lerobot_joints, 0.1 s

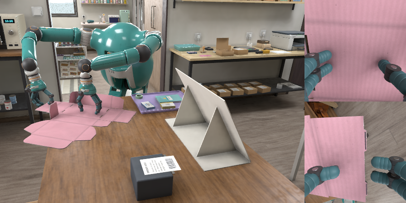R joints 109 77 -100 90 -67 56 -59, 552 -284 3, 2 25 -97, -6 -96 -26, 43, tips 0 -30 129, 12 30 130, -12 29 130. L joints 111 29 -81 66 -91 82 -32, 582 -5 19, 1 1 -100, -5 -100 -1, 72, tips 0 45 145, 12 -44 147, -12 -44 147. Torso joints 372. Base. Camera 1648 544 545, -91 -18 -38, -20 98 2
{"right_j1.pos": 108.7, "right_j2.pos": 76.8, "right_j3.pos": -99.9, "right_j4.pos": 89.7, "right_j5.pos": -66.6, "right_j6.pos": 55.9, "right_j7.pos": -59.5, "right_grip.pos": 34, "right_thumb_x.pos": 0.0, "right_thumb_y.pos": -30.5, "right_thumb_z.pos": 129.2, "right_index_x.pos": 11.5, "right_index_y.pos": 29.6, "right_index_z.pos": 130.4, "right_middle_x.pos": -11.5, "right_middle_y.pos": 29.1, "right_middle_z.pos": 130.4, "left_j1.pos": 111.4, "left_j2.pos": 28.9, "left_j3.pos": -81.1, "left_j4.pos": 65.6, "left_j5.pos": -91.1, "left_j6.pos": 82.1, "left_j7.pos": -32.1, "left_grip.pos": 57, "left_thumb_x.pos": 0.0, "left_thumb_y.pos": 45.1, "left_thumb_z.pos": 145.3, "left_index_x.pos": 11.5, "left_index_y.pos": -44.4, "left_index_z.pos": 146.9, "left_middle_x.pos": -11.5, "left_middle_y.pos": -44.3, "left_middle_z.pos": 146.8, "t1.pos": 371.6, "forward.pos": 0.0, "left.pos": 0.0, "turn_left.pos": 0.0}

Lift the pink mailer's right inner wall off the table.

{"right_j1.pos": 108.7, "right_j2.pos": 76.6, "right_j3.pos": -99.9, "right_j4.pos": 89.2, "right_j5.pos": -66.5, "right_j6.pos": 56.0, "right_j7.pos": -59.7, "right_grip.pos": 34, "right_thumb_x.pos": 0.0, "right_thumb_y.pos": -30.2, "right_thumb_z.pos": 129.0, "right_index_x.pos": 11.5, "right_index_y.pos": 29.0, "right_index_z.pos": 130.2, "right_middle_x.pos": -11.5, "right_middle_y.pos": 28.6, "right_middle_z.pos": 131.2, "left_j1.pos": 110.4, "left_j2.pos": 28.0, "left_j3.pos": -81.8, "left_j4.pos": 64.3, "left_j5.pos": -91.7, "left_j6.pos": 81.2, "left_j7.pos": -32.5, "left_grip.pos": 60, "left_thumb_x.pos": 0.0, "left_thumb_y.pos": 49.5, "left_thumb_z.pos": 146.0, "left_index_x.pos": 11.5, "left_index_y.pos": -42.5, "left_index_z.pos": 146.6, "left_middle_x.pos": -11.5, "left_middle_y.pos": -44.6, "left_middle_z.pos": 148.3, "t1.pos": 371.0, "forward.pos": 0.2, "left.pos": 0.0, "turn_left.pos": 0.0}
